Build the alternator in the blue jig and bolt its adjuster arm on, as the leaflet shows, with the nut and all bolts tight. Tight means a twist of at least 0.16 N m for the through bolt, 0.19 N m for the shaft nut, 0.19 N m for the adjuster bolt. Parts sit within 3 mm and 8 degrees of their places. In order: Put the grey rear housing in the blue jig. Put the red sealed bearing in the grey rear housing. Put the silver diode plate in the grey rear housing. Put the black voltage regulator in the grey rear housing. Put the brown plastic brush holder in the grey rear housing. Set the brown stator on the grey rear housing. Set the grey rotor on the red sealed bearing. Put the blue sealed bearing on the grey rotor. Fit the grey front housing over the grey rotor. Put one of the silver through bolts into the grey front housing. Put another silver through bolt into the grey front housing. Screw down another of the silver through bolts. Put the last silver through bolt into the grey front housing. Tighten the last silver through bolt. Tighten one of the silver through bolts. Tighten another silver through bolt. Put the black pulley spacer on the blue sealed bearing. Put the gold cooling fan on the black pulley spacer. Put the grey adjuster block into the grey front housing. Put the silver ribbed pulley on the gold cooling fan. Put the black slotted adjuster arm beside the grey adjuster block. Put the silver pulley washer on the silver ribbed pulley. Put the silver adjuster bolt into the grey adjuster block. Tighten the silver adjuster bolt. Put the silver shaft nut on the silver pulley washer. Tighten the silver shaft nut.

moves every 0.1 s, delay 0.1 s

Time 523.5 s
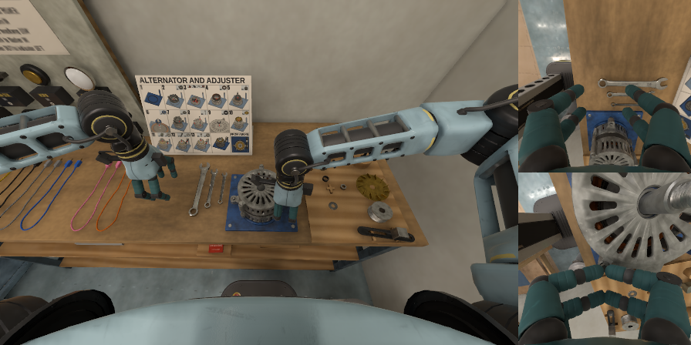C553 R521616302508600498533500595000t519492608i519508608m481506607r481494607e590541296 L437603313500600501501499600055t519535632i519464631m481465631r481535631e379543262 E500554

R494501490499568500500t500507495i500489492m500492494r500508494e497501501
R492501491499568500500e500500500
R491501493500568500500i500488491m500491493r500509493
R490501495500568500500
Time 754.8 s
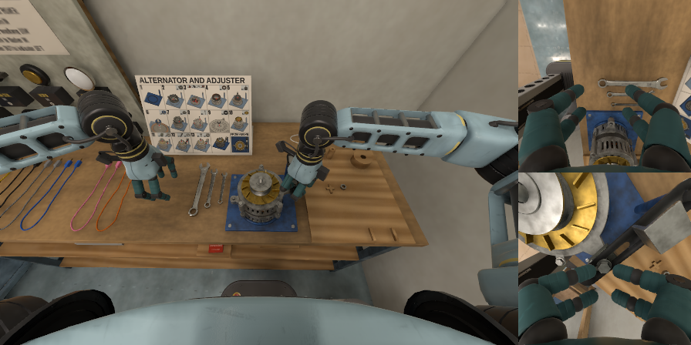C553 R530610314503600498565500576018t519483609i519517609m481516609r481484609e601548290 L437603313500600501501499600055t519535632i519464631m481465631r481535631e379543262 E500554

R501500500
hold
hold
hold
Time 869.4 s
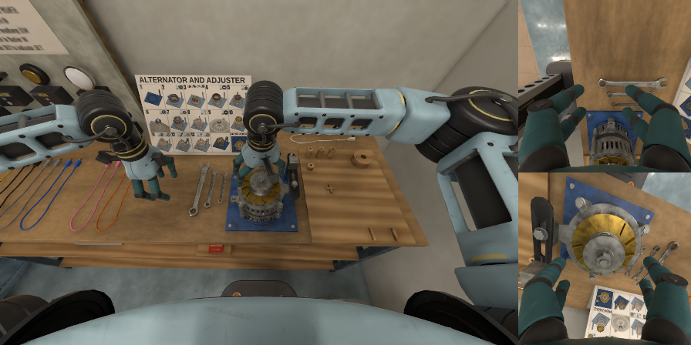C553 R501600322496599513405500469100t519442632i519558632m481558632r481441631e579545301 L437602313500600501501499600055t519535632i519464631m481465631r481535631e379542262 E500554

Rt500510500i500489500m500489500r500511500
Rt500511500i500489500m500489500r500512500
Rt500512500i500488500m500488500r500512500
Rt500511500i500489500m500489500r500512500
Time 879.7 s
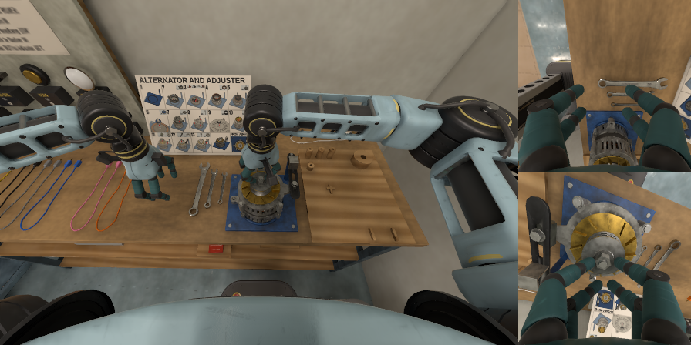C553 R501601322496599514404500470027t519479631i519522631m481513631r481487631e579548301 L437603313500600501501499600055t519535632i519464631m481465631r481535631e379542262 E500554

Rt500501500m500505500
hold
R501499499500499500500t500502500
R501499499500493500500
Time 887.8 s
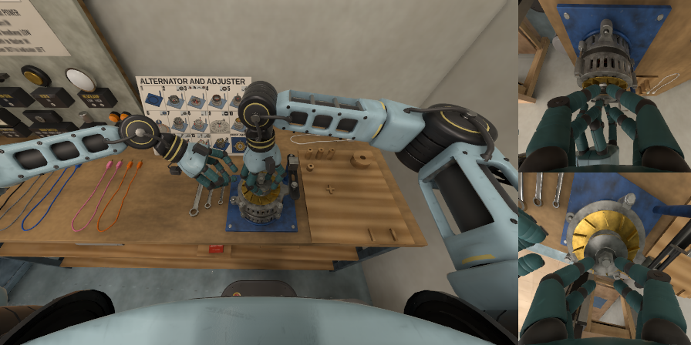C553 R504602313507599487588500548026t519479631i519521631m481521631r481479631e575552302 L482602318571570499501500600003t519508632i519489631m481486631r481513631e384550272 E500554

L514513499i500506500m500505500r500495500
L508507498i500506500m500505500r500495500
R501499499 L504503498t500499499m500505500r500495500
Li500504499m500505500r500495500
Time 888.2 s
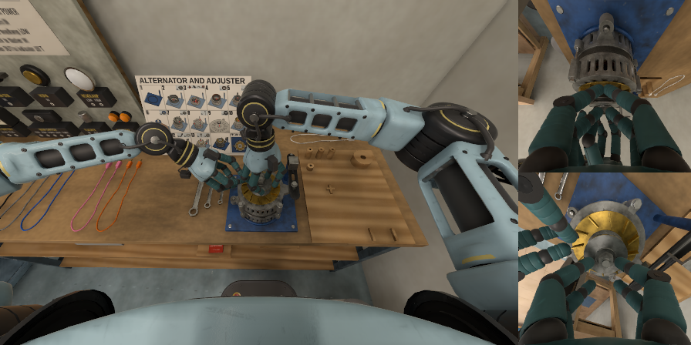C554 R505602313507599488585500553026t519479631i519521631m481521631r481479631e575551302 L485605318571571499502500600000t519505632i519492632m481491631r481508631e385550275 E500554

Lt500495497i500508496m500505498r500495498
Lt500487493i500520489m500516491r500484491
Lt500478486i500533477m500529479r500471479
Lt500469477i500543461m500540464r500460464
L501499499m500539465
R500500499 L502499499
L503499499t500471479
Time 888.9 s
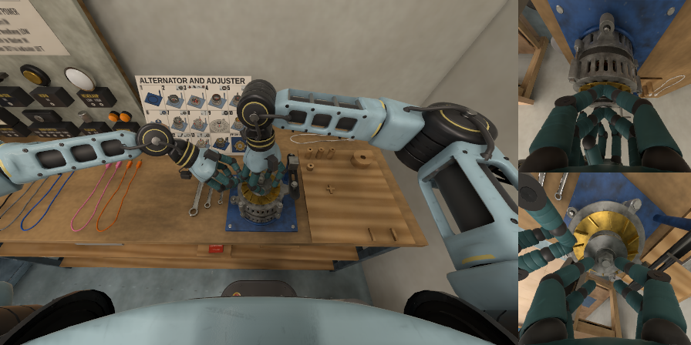C554 R505602314508599488585500553026t519479631i519521631m481521631r481479631e575551302 L485605318571571499501500600000t519503630i519494631m481495630r481504630e386550275 E500554

hold
R501500499
hold
hold
L502501499
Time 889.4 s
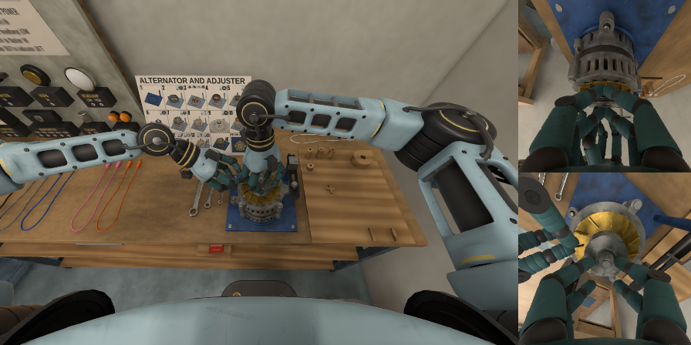C554 R505602314508599488585500553026t519479631i519521631m481521631r481479631e575551302 L486605318571571499501500600000t519503630i519494631m481495630r481504630e386550275 E500554

L504503499
R502499500 L506505499
R502499501501499501500 L508506499
L507505499
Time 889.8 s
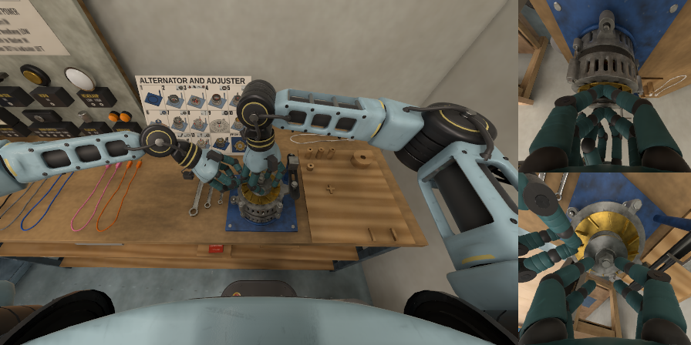C554 R505602314508599488585500553026t519479631i519521631m481521631r481479631e575551302 L487606318571571499501500600000t519503630i519494631m481495630r481504630e387550276 E500554

L506504499
R501500500 L505503499
L505503499
L505504499
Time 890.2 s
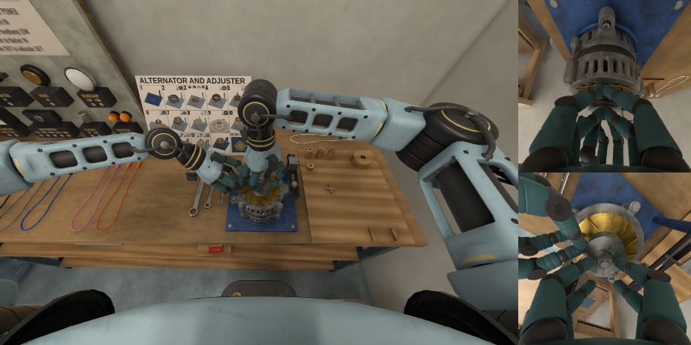C554 R505602314507599489584500554026t519479631i519521631m481521631r481479631e575551302 L489608318571571499501500600000t519503630i519494631m481495630r481504630e388551278 E500554

L506504498
L506505498
L507506498
L507506498500500501500
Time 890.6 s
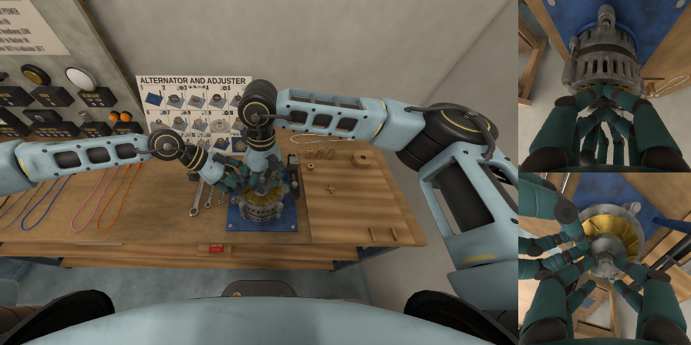C553 R505602315507599489584500554026t519479631i519521631m481521631r481479631e576552302 L490608319571570499501500600000t519503630i519494631m481495630r481504630e389551279 E500554

L508507498
hold
Lr500462466
Lm500538466
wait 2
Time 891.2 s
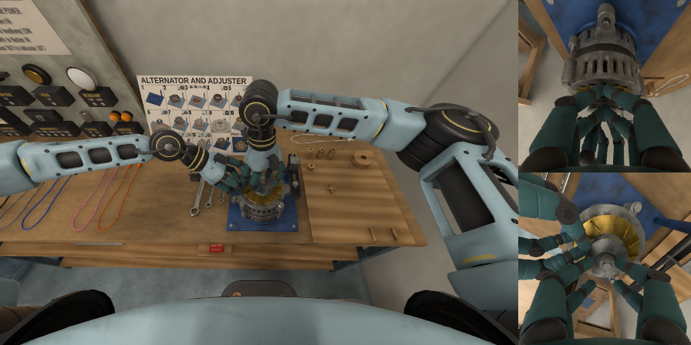C553 R506602315507599489584500554026t519479631i519521631m481521631r481479631e577552302 L491608319572569500501499600000t519503630i519494631m481495630r481504629e390552279 E500554

hold
hold
R504499500
R505499500
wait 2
R503500500
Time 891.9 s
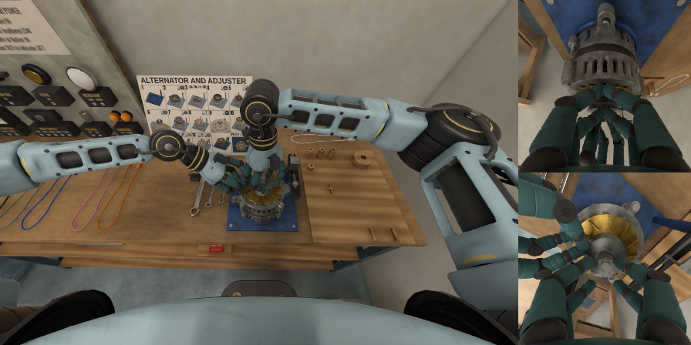C553 R506602315507599489584500554026t519479631i519521631m481521631r481479631e577552302 L491608319572569500501499600000t519503630i519494631m481495630r481504629e390552279 E500554

hold
hold
R502500500500501500500t500504500i500496500m500496500r500504500
R503500500
R503500500499501499500
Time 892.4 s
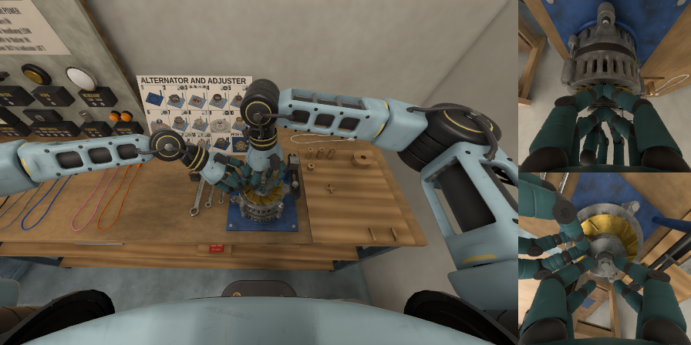C553 R506602315507599489584500553023t519480631i519520631m481520631r481480631e577552302 L491608319572569500501499600000t519503630i519494631m481495630r481504629e390552279 E500554

Rt500504500i500496500m500496500r500504500
Rt500504500i500496500m500496500
Ri500499500r500504500
Rt500499500i500501500m500496500r500504500
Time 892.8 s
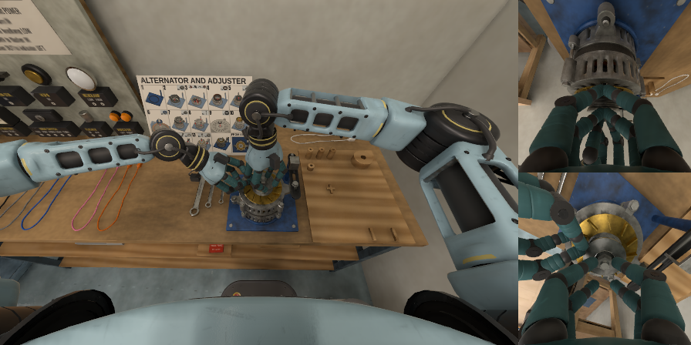C553 R506602315508599488585500553016t519484631i519517631m481515631r481485631e577552302 L491608319572569500501499600000t519503630i519494631m481495630r481504629e390552279 E500554

Rm500496501
Rr500504501
Rm500496500
Rm500495500r500504500
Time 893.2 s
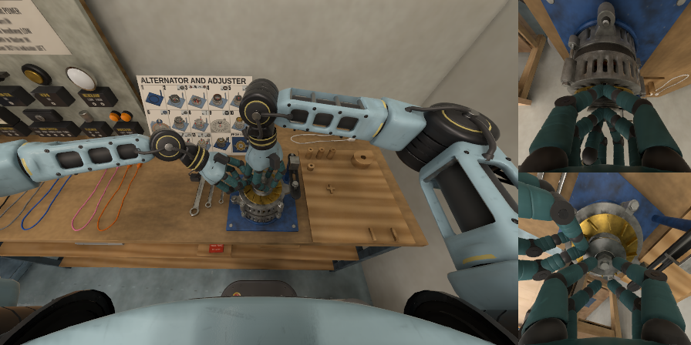C553 R506602315508599488585500553019t519483631i519518631m481511631r481489631e577552302 L491608319572569500501499600000t519503630i519494631m481495630r481504629e390552279 E500554

Rm500494500r500505500
R502500499500502501500r500505500
R502500499500505501500i500499500m500499500r500501500
R501500499500509501500t500513495i500480492m500482490r500518490
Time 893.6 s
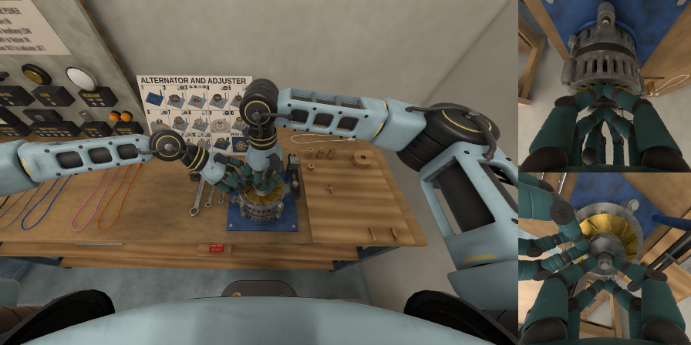C553 R506602315508599488585500552019t519483631i519518631m481507632r481492632e577552302 L491608319572569500501499600000t519503630i519494631m481495630r481504629e390552279 E500554

R501500499500513500500t500524488i500464479m500467475r500533476
R500500499500516500500t499530481i500456467m500459462r500541463
R500500499500518500500t500529483i500457468m500460464r500539465
R500500499500518500500
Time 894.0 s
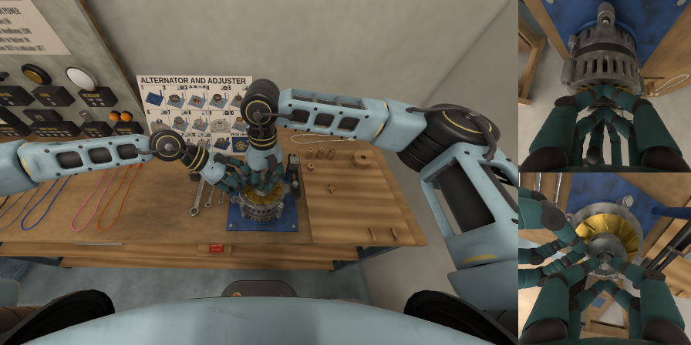C553 R506602315506599487592500539012t518487629i519515630m481504630r481495630e577552302 L491608319572569500501499600000t519503630i519494631m481495630r481504629e390552279 E500554

R500500499500518500500t501527484m500461465 Lt500470478
R500500499501518501500
R500500499501518501500
R500500499500515501500
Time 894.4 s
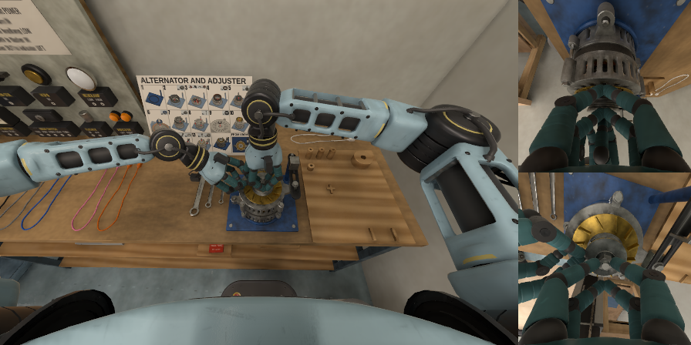C553 R505602314503599486598500520012t518487629i519515630m481504630r481495630e577552302 L491608319572569500501499600000t519503630i519494631m481495629r481504629e390552279 E500554

R501500499500511500500
R501500499500507500500
hold
hold
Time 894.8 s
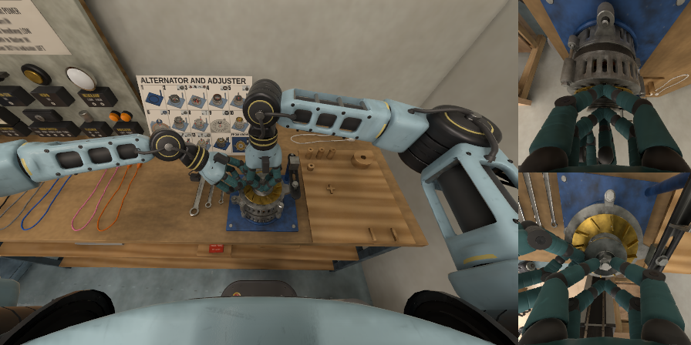C553 R504602314502599486600499508012t518487629i519515630m481504630r481495630e578552302 L491608319572570500501499600000t519503630i519494631m481495629r481504629e390552279 E500554

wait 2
R502499499500503501500
R501499499500505501500
R501500499500509500500
R500500499500512500500
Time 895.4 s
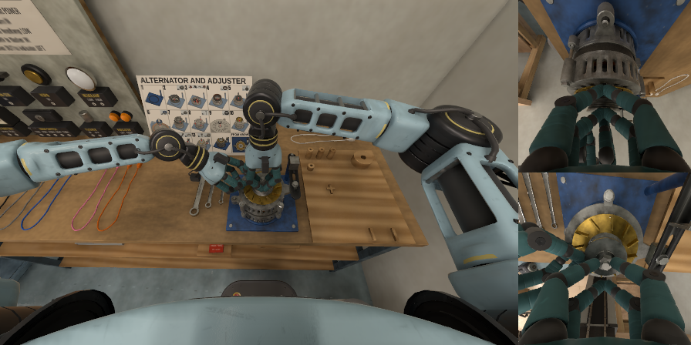C553 R504602314501599486600500506012t518487629i519515630m481504630r481495630e578552302 L491608319572570500501499600000t519503630i519494631m481495629r481504629e390551279 E500554

R500503498499514500500t500521488i500463472m500462466r500538467
R500504498499515500500t500522487i500463472m500461465r500539466
R500504498499513501500
R500504498499510501500
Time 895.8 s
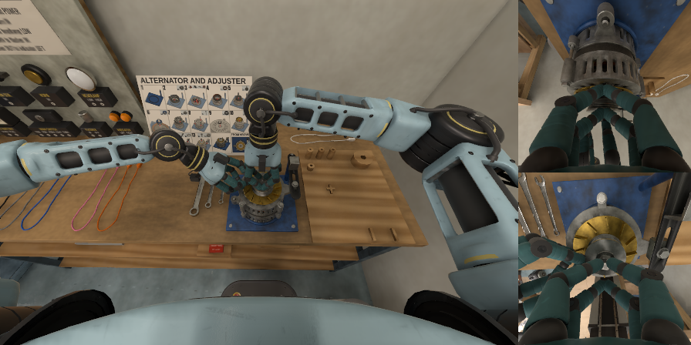C553 R503601315499599487600500492003t518491627i519510628m481504630r481495630e578552302 L491609319572570500501499600000t519503630i519494631m481495629r481504629e389552279 E500554

hold
L507506498
R501504497
hold
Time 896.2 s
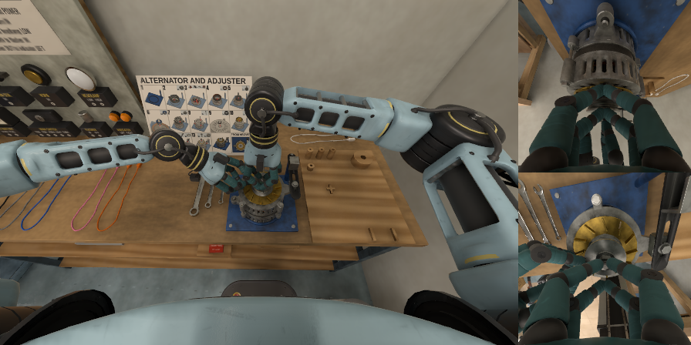C553 R503601315498599488599500484003t517491627i519510628m481504630r481495630e578552301 L491609319572570500501499600000t519503630i519494631m481495629r481504629e389552279 E500554

hold
R501502498t501520489i500466476m500465470r500535471
R501501498t501508496i500481490m500482487r500518487
Rt501493502i500503500m500507499r500493499
R501501498499501500500t501488503i500511502m500517501r500484501
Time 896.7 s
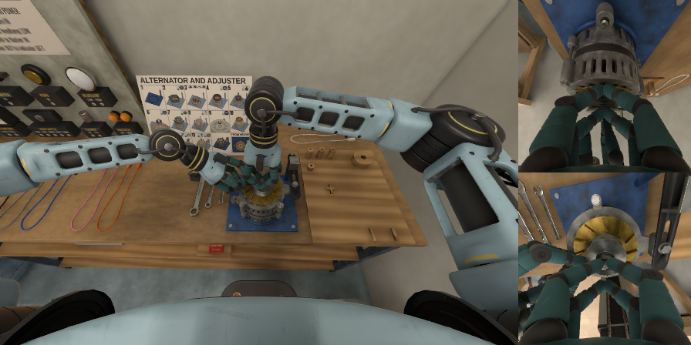C553 R503601315498599487599500484003t518491628i519511629m481505630r481494630e578552301 L491608319572570500501499600000t519503630i519494631m481495629r481504629e389552279 E500554

Rt501485504i500513503
R502501499499500500500i500513503m500513502
R504501499499496501500t500496501i500510502
R504500499500492501500t500501500i500503501
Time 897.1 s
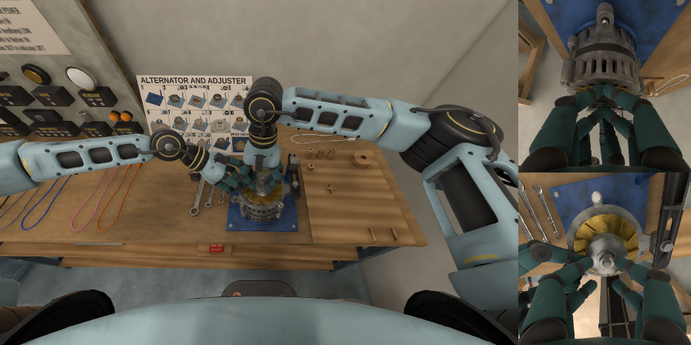C553 R503601315498599486599499483029t519477631i519523631m481520631r481480631e578552302 L491608319572570500501499600000t519503630i519494631m481495629r481504629e390552279 E500554

R505500498500486501500i500499500
R505500498500482500500i500497500
R506500499500479500500
R506500500500478500500
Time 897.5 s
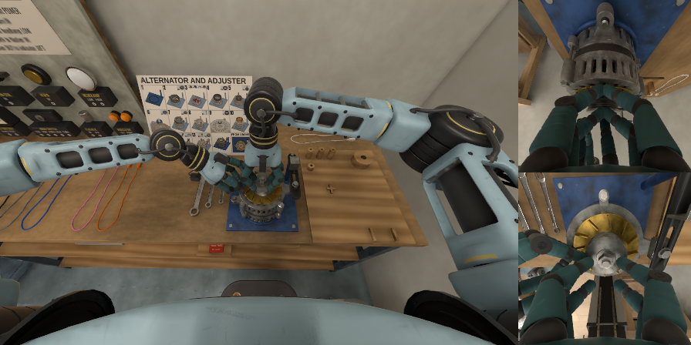C553 R504601314500599486600500499029t519478631i519523632m481521631r481479631e578552302 L491608319572570500501499600000t519503630i519494631m481495629r481504629e390551279 E500554

R505500500500481500500
R505501500500485500500
R504501499500490500500
R503502499
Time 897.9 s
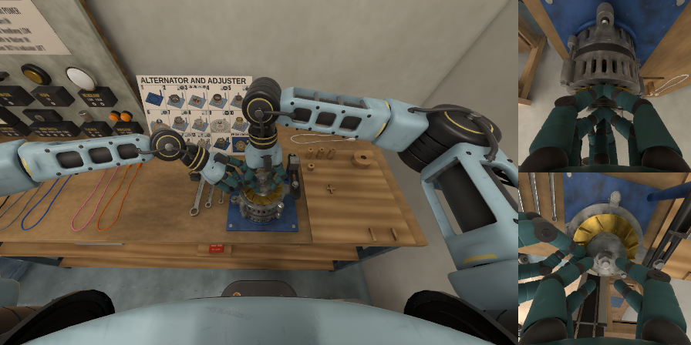C553 R505601314503599486598500520028t519478631i519522631m481521631r481479631e578552302 L491608319572570500501499600000t519503630i519494631m481495629r481504629e390551279 E500554

hold
R503502500
hold
hold
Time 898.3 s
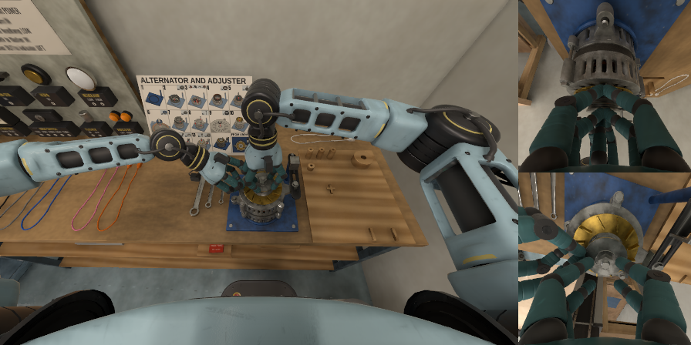C553 R505602314504599486597500523028t519478631i519522631m481521631r481479631e577552302 L491608319572570500501499600000t519503630i519494631m481495629r481504629e390551279 E500554

hold
Rt500505500i500494499m500495500r500504500
R503500498500501501500
Rt500505500i500494500m500495500r500504500
Rt500505500i500495500m500495500r500504500
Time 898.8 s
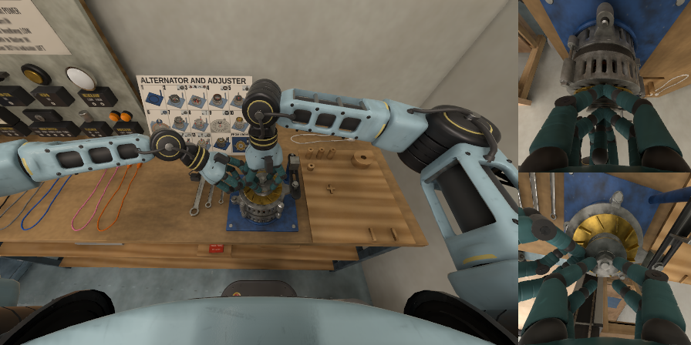C553 R505602314503599486597500522019t519482631i519518631m481518631r481482631e578552302 L491608319572570500501499600000t519503630i519494631m481495629r481504629e390551279 E500554

Rt500505500i500496500m500495500r500504500
Rt500501500i500501500m500495500r500504500
Rt500499499m500495500r500504500
Rm500495500r500504500
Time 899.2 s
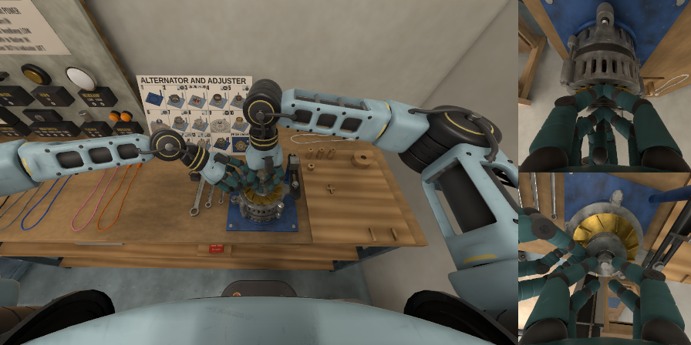C553 R505602314503599486598500522017t519484632i519517632m481513631r481486631e578552302 L491609319572570500501499600000t519503630i519494631m481495629r481504629e390551279 E500554

Rm500495500r500504500
Rm500495500r500504500
Rt500499500m500495500r500504500
Rr500504501
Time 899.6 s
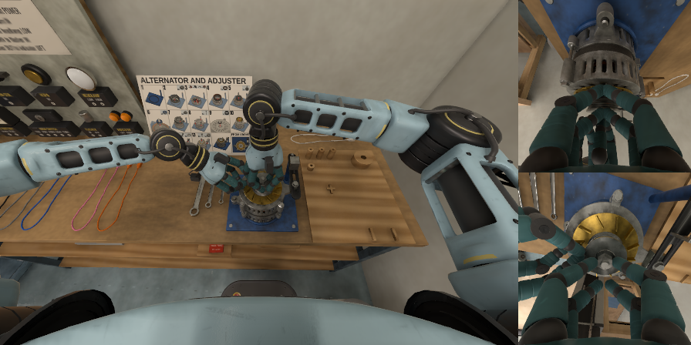C553 R505602314503599486598500522018t519483631i519518631m481507631r481490631e578552302 L491608319572570500501499600000t519503630i519494631m481495629r481504629e390551279 E500554

R502500500500501500500i500499499m500499499r500499500
R502500500500503500500t500512496i500480492m500483490r500517491
R501500500500507500500t500504501i500495500m500498500r500504500
R501500499500511501500t500500501i500499500m500499500r500504500
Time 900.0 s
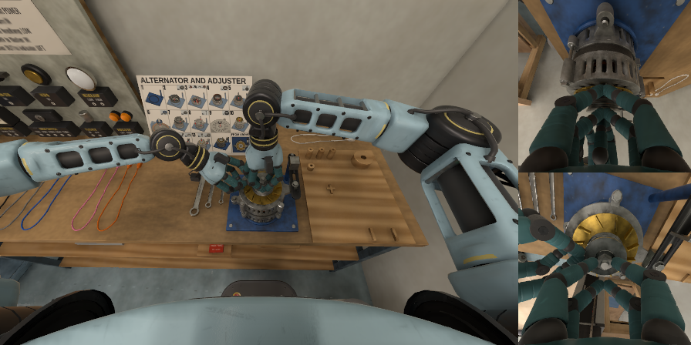C553 R505602314503599486598500520014t519485630i519515630m481504630r481493630e578552302 L491608319572570500501499600000t519503630i519494631m481495629r481504629e390551279 E500554

R500500499500514501500t500511495i500481491m500482490r500519490e501496500
R500501499500515500500t500523487i500464477m500466474r500534474
R500500499500515500500t500529481i500457467m500459462r500541463
R500500499500514500500t500528483m500460463r500539464
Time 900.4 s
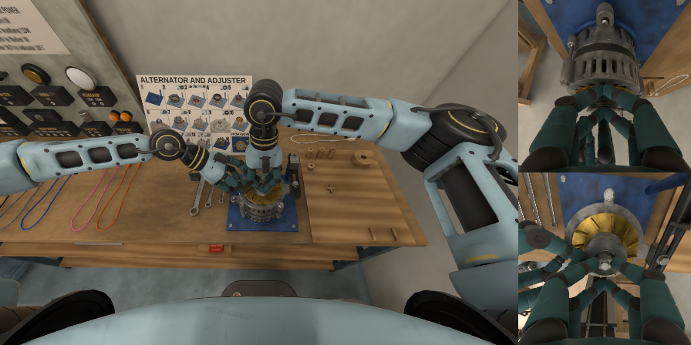C553 R504602314501599486600500505013t518486630i519515630m481504630r481495630e578551301 L491608319572570500501499600000t519503630i519494631m481495629r481504629e390551279 E500554

R501499499500512501500i500457467m500459463r500540464
R501499499500509501500t501528483
hold
hold
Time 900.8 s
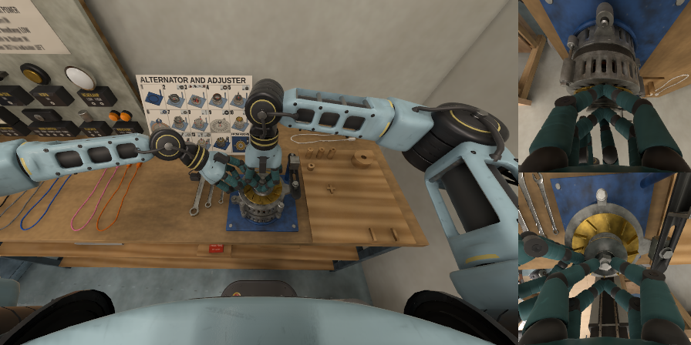C553 R504602314499599486600500493012t517486630i519515630m481504630r481495630e579551301 L491608319572570500501499600000t519503630i519494631m481495629r481504629e390551279 E500554

hold
hold
L505505497
L504504497
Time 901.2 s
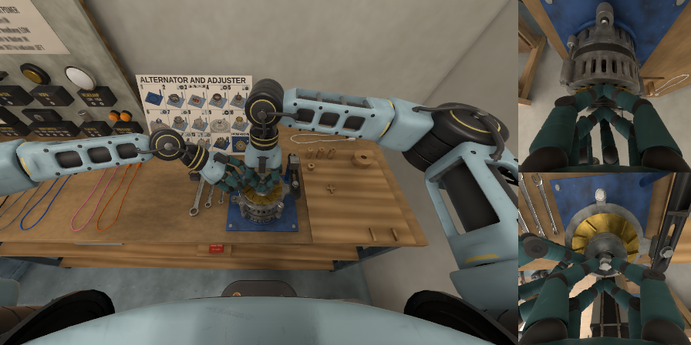C553 R504602314499599486600500492012t518486630i519515630m481504630r481495630e579551301 L491608319572570500501499600000t519503630i519494631m481495629r481504629e390551279 E500554

L502501497
L499499497
L496496497
L494493498
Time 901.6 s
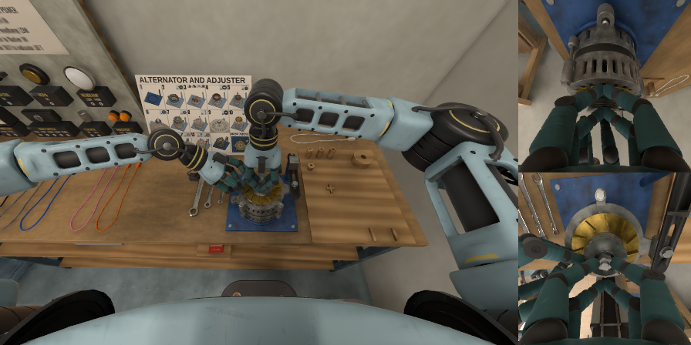C554 R503602314498599486600500492012t518486630i519515630m481504630r481495630e578551301 L490608318571570499501500600000t519503630i519494631m481495629r481504629e389551278 E500554

L491490498
L488487499t499471479
L481480499
L473473499500500502500
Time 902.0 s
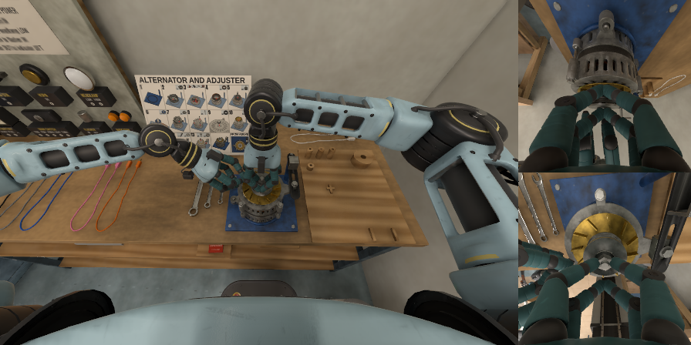C554 R503602314498599486600500492012t518486630i519514630m481504630r481495630e578551301 L486605318571571499501500600000t519503630i519494631m481495629r481504629e386550276 E500554

L461471498500500506500
L451474496500500512500
L440482494500500520500
L432491493500501528500e490487477
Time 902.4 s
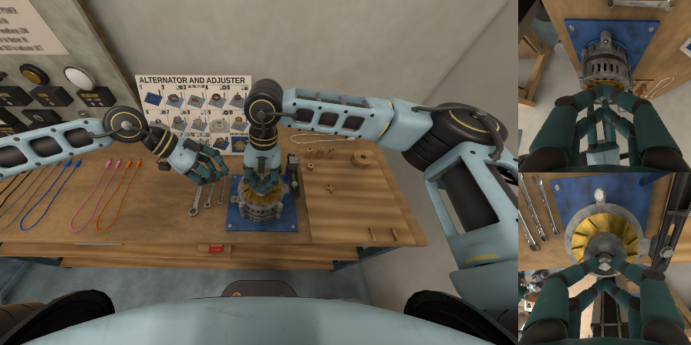C554 R503602314498599486600501492012t519486630i519514630m481504630r481495630e578551301 L473596318565576500501499600000t518503630i519494631m481495629r481504629e381548267 E500554

L425497492500501535500
L423501491500500539500
L425502491500500539500
L430503492499499536500
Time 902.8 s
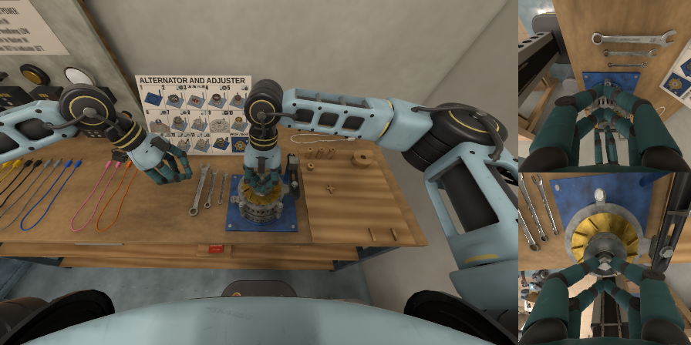C554 R503602314498599486600501492012t519486630i519514630m481504630r481495630e578551301 L448596316533594500501499600000t518503630i519494631m481495629r481504629e378545259 E500554

L445502493499500529500
L461501495499500521500
L478501497500500513500
L490500498
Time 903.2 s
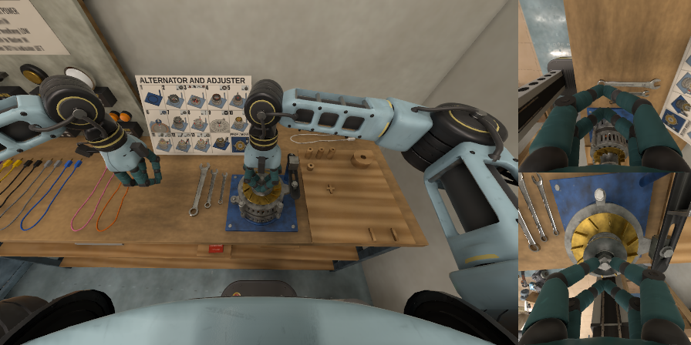C554 R503602314498599486600500492012t519486630i519514630m481504630r481495630e578551301 L429597314504600500501500600000t518503630i519494631m481495629r481504629e377545256 E500554

hold
L500499499500500502500
hold
hold
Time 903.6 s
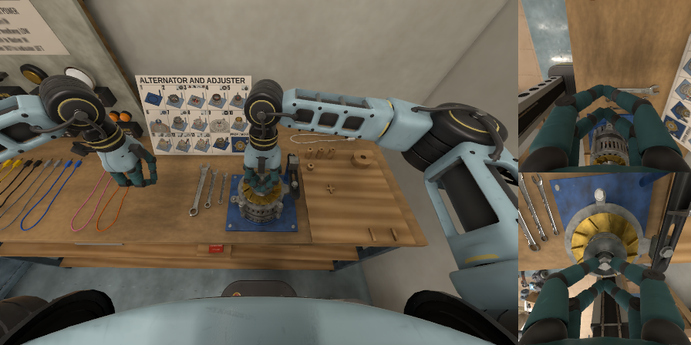C554 R503602314498599486600500492012t519486630i519514630m481504630r481495630e578551301 L428597314500600500501500600000t518503630i519494631m481495629r481504629e377545256 E500554

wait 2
R501499499
R500499499
R499499499
hold
R499499498 L501500498
